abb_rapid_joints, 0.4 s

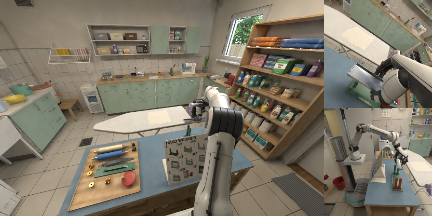R joints 31 34 70 -2 62 -50, 694 -314 242, -18 2 -98, 98 -7 -18, 51, tips 21 31 176, 34 103 178, 9 104 178, -14 60 79, -31 60 72. Torso joints 587. Base. Camera 30 136 816, 83 -18 -53, -21 -98 0
MoveAbsJ [31.0,34.1,70.3,-1.8,61.5,-49.8], vmax, fine, tool0;
g_MoveTo 50.9;
Set_thumb [20.7,31.1,176.4];
Set_index [34.2,103.0,178.0];
Set_middle [9.4,103.6,177.9];
Set_ring [-14.1,60.5,79.4];
Set_little [-31.2,59.8,72.2];
Set_torso [587.3];
Set_base [0.0,0.0,0.0];

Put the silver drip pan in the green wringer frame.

MoveAbsJ [35.6,39.1,66.3,-0.6,62.1,-54.8], vmax, fine, tool0;
g_MoveTo 35.9;
Set_thumb [21.5,46.2,173.5];
Set_index [33.5,95.4,176.5];
Set_middle [9.0,96.6,176.1];
Set_ring [-14.5,60.4,79.6];
Set_little [-30.6,59.8,72.2];
Set_base [0.1,0.1,0.0];
